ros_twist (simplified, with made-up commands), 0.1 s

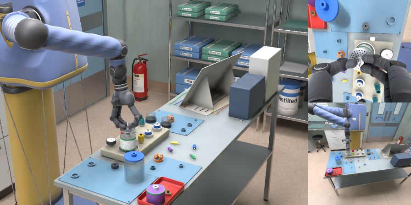R 668 -215 112, 20 -4 -98, -98 0 -20, 8, tips 0 -18 159, 15 14 160, -15 13 160. Base. Camera 1766 -1876 1052, -46 80 -38, 87 50 0

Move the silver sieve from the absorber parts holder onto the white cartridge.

twist: {linear: {x: 0.000, y: 0.000, z: 0.000}, angular: {x: 0.00, y: 0.00, z: 0.00}}
gripper: {position: 0.000}
thumb: {thumb_x: 0.000, thumb_y: 0.000, thumb_z: 0.000}
index: {index_x: 0.000, index_y: 0.000, index_z: 0.000}
middle: {middle_x: 0.000, middle_y: 0.000, middle_z: 0.000}
cmd_vel: {linear: {x: 0.000, y: 0.000}, angular: {z: 0.00}}
